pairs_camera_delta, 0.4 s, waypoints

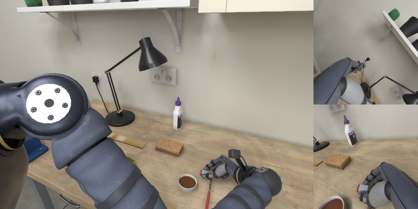R 182 250 685, -69 51 52, 32 -42 85, 7, tips 16 31 124, 16 63 125, 6 44 69, -10 40 61, -21 40 55. L -573 -98 604, 89 -12 43, 45 24 -86, 96, tips 15 12 123, 21 -106 124, 4 -106 125, -13 -107 122, -28 -104 102. Camera 546, -2 -90 -45

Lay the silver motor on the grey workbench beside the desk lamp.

R: position x=+0 y=-8 z=-4 grip=-7 thumb thumb_x=+0 thumb_y=+7 thumb_z=-2 index index_x=+1 index_y=-7 index_z=-2 middle middle_x=+0 middle_y=+0 middle_z=-5 ring ring_x=+0 ring_y=+1 ring_z=-4 little little_x=+0 little_y=+1 little_z=-3 | L: position x=+0 y=+0 z=+0
